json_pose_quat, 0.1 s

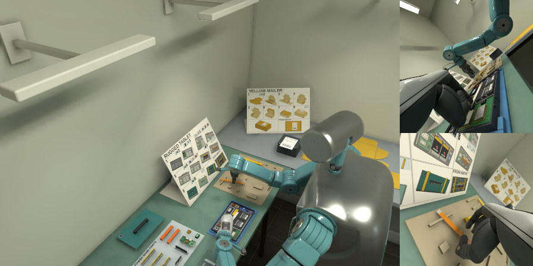R 543 -211 33, 0 1 -100, 32 -95 -1, 9, tips 17 29 106, 18 64 108, 7 43 74. L 436 60 24, 28 -58 -77, -33 69 -64, 0, tips 21 -44 80, 17 -48 125, 6 -43 74. Base. Camera 14 922 1145, 46 -70 -55, -84 -54 -2
{"right": {"position": [0.543, -0.211, 0.033], "rotation": [0.006, -0.986, -0.164, 0.001], "gripper": 0.009, "thumb": [0.017, 0.029, 0.106], "index": [0.018, 0.064, 0.108], "middle": [0.007, 0.043, 0.074]}, "left": {"position": [0.436, 0.060, 0.024], "rotation": [0.076, -0.206, 0.917, -0.333], "gripper": 0.000, "thumb": [0.021, -0.044, 0.080], "index": [0.017, -0.048, 0.125], "middle": [0.006, -0.043, 0.074]}, "base": [0.000, 0.000, 0.000]}

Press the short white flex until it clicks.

{"right": {"position": [0.547, -0.219, 0.030], "rotation": [0.001, -0.992, -0.130, 0.000], "index": [0.018, 0.064, 0.107]}, "left": {"position": [0.435, 0.059, 0.022], "rotation": [0.076, -0.207, 0.917, -0.332], "thumb": [0.021, -0.044, 0.081]}}
